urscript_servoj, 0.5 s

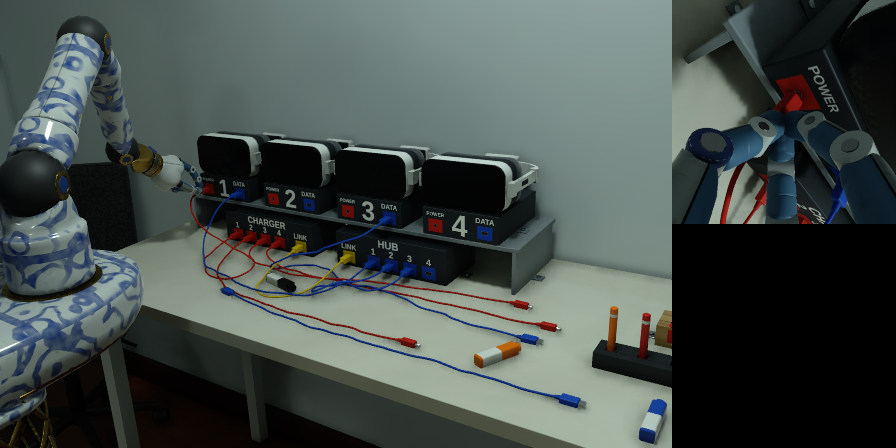R joints -28 47 9 101 62 -37 19, 649 273 137, 81 -1 -58, 29 -86 42, 0, tips 0 -7 149, 5 3 149, -7 1 150. Torso joints 573. Base. Camera -526 -1036 612, 76 56 -33, 58 -81 -6
servoj([-0.4964, 0.8233, 0.1626, 1.7643, 1.0858, -0.6540, 0.3369])
rq_move(255)
set_thumb([0.000, -0.007, 0.149])
set_index([0.005, 0.003, 0.149])
set_middle([-0.007, 0.001, 0.150])
set_torso([0.573])
set_base([0.000, 0.000, 0.0000])

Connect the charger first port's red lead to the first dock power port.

servoj([-0.4833, 0.8412, 0.1557, 1.7234, 1.0818, -0.6321, 0.3245])
rq_move(233)
set_thumb([0.000, 0.009, 0.140])
set_index([-0.014, -0.008, 0.136])
set_middle([0.015, -0.008, 0.136])
set_base([0.000, 0.000, -0.0003])
